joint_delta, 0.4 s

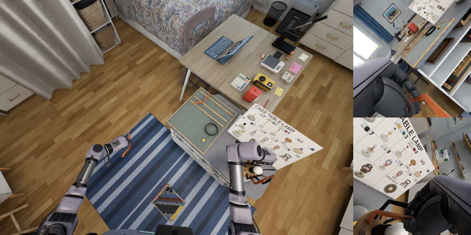R joints -11 6 106 -41 -98 48, 294 -428 267, -42 -25 -87, 48 -88 2, 3, tips 15 37 124, 21 55 125, 5 55 125, -12 43 56, -28 40 51. L joints -16 29 85 87 -44 -91, 349 340 102, 27 -12 -96, -58 77 -26, 0, tips 14 -37 123, 21 -56 125, 5 -45 63, -12 -43 56, -28 -41 50. Torso joints 639. Base. Head 5 69. Camera 216 5 1006, 36 3 -93, 9 -100 0

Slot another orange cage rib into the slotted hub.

R511494496494496493508t500497500i500504500m500504500r500500500l500500500 L578448498522351462500t503488496i499510496m500500500r500500500l500500500 B500500500
